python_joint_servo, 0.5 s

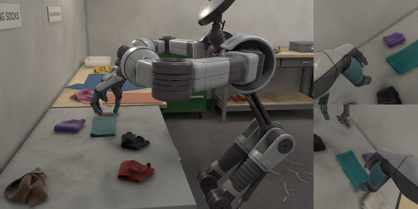R joints 116 71 -88 126 70 -56 30, 636 -235 946, -1 0 -100, 86 51 -1, 60, tips 21 18 153, 30 98 155, 5 98 154. L joints 124 45 -93 128 55 -85 86, 647 74 976, 0 1 -100, -100 -1 0, 45, tips 21 -25 153, 30 -90 155, 5 -90 154. Torso joints 391. Base. Camera 586 1332 1394, -12 -95 -30, -99 12 1
right.servo_j([2.028, 1.245, -1.542, 2.207, 1.227, -0.977, 0.518])
right.gripper.move(0.060)
right.move_thumb(0.021, 0.018, 0.153)
right.move_index(0.030, 0.098, 0.155)
right.move_middle(0.005, 0.098, 0.154)
left.servo_j([2.162, 0.792, -1.619, 2.242, 0.955, -1.483, 1.494])
left.gripper.move(0.045)
left.move_thumb(0.021, -0.025, 0.153)
left.move_index(0.030, -0.090, 0.155)
left.move_middle(0.005, -0.090, 0.154)
torso.move(0.391)
base.move(0.000, 0.000, 0.000)

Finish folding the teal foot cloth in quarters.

right.servo_j([2.021, 1.116, -1.570, 2.093, 1.433, -0.885, 0.126])
right.gripper.move(0.065)
right.move_thumb(0.021, 0.016, 0.153)
right.move_index(0.030, 0.100, 0.155)
right.move_middle(0.005, 0.100, 0.154)
left.servo_j([2.157, 0.900, -1.621, 2.177, 0.966, -1.385, 1.352])
left.move_index(0.030, -0.091, 0.155)
torso.move(0.392)
